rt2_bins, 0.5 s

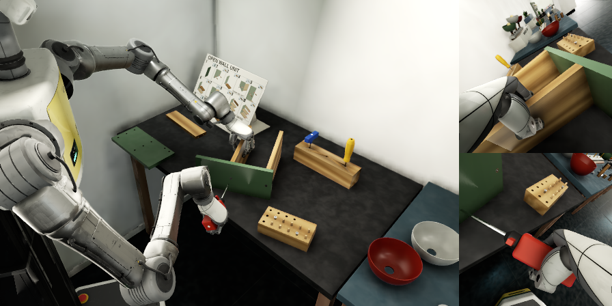R 472 24 776, -26 30 -92, 76 -53 -38, 0, tips 17 41 129, 25 58 132, 6 49 131, -11 57 130. L 672 298 843, 4 -2 -100, -82 57 -4, 10, tips 16 -32 134, 25 -58 136, 6 -58 135, -11 -57 132. Base. Camera 313 -802 1736, 21 76 -61, 96 -26 0

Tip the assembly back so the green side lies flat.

0 128 121 128 125 128 124 255 128 128 128 128 128 128 128 128 128 128 128 128 129 130 130 132 132 132 255 128 128 128 128 128 128 128 128 128 128 128 128 128 128 128
